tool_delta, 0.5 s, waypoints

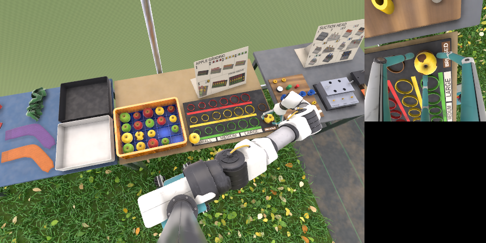R 633 1203 488, 1 100 0, -49 1 -87, 72, tips 0 -42 199, 37 21 199, -37 21 199. Base. Camera 1252, -1 93 36, 100 1 0

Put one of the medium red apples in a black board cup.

R459525464500499497501t500500500i500500500m500500500 B500500500
